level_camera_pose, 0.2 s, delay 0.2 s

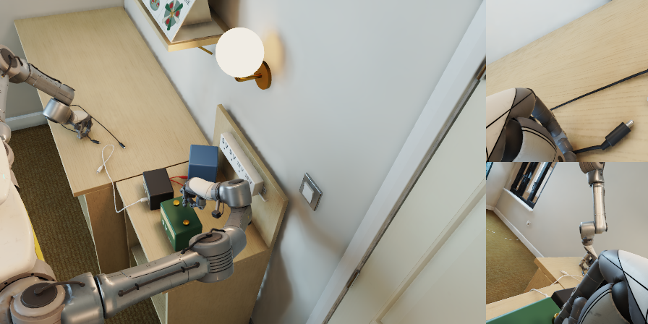R -38 1235 943, -33 94 9, -79 -33 51, 0, tips 22 47 87, 19 49 133, 6 47 80, -11 43 71. L -492 1388 1378, 0 100 0, -40 0 -92, 0, tips 19 -46 123, 19 -58 124, 7 -48 68, -11 -47 61. Base. Camera 2153, 9 73 68, 99 -13 0
R490809486467594509421467551000t500500500i500500500m500500500r500500500 L377847594500600500460500408000t500500500i500500500m500500500r500500500 B500500500

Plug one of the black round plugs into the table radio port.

Rt500501500i500502500 L377847594500600500460500408014t497517499i498486499m500501511r500503511
